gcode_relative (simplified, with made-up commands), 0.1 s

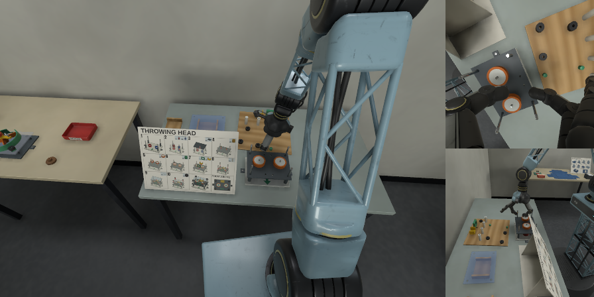R 592 -82 982, 6 9 -99, 79 -61 -1, 35, tips 0 -31 156, 30 124 157, 0 27 160, -30 124 157. Base. Camera 15 194 1713, 61 -8 -79, -12 -99 0

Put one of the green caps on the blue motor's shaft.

G91 G1 X16.0 Y-13.1 Z-12.4 A-0.6 B0.7 C-7.4 S28.7
M100 (thumb) 0.0 2.9 0.5
